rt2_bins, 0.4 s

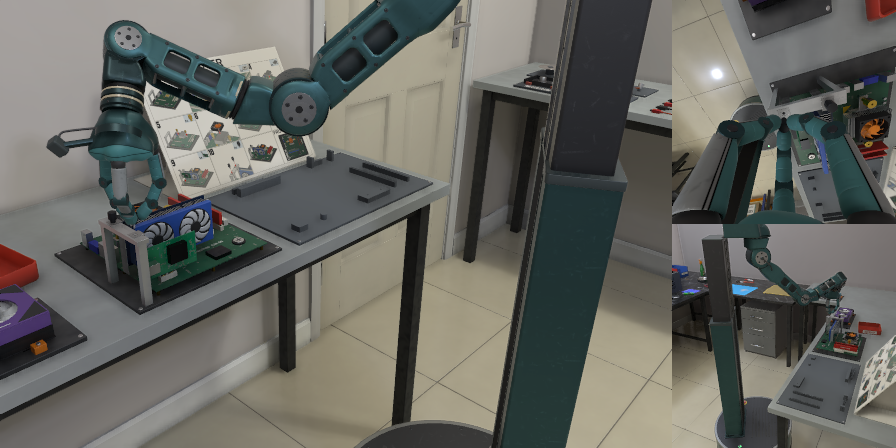R 534 228 157, 0 -1 -100, 27 -96 0, 9, tips 0 -13 152, 11 6 152, -11 6 152. Base. Camera 17 1042 579, 21 -88 -43, -97 -25 2

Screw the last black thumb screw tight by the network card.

0 128 129 125 128 128 128 255 128 128 128 128 128 128 128 128 128 128 128 128
